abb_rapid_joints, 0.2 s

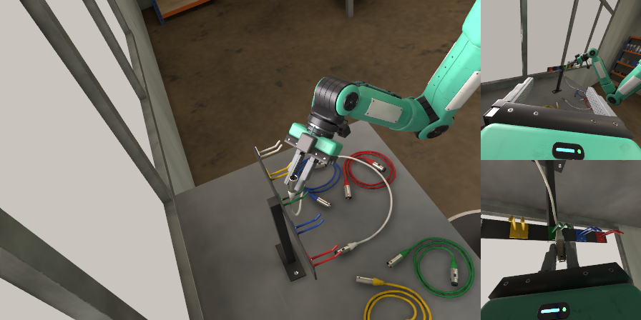R joints -4 15 43 129 32 -86 -17, 455 -542 1169, 75 -17 -64, 17 98 -7, 18. L joints 17 22 -18 122 -87 63 -41, 482 30 1287, 11 -99 -8, -99 -11 3, 110. Torso joints 881. Camera 862 -234 1882, -44 -49 -76, -53 82 -22
T_ROB_R: MoveAbsJ [-3.8,14.6,42.6,129.0,31.6,-85.7,-16.8], vmax, fine, tool0;
T_ROB_R: g_MoveTo 17.9;
T_ROB_L: MoveAbsJ [17.4,22.1,-17.6,121.8,-87.5,63.1,-41.5], vmax, fine, tool0;
T_ROB_L: g_MoveTo 110.0;
Set_torso [880.8];

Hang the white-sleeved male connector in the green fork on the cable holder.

T_ROB_R: MoveAbsJ [-4.0,14.4,42.6,128.7,31.5,-85.2,-17.0], vmax, fine, tool0;
T_ROB_R: g_MoveTo 0.0;
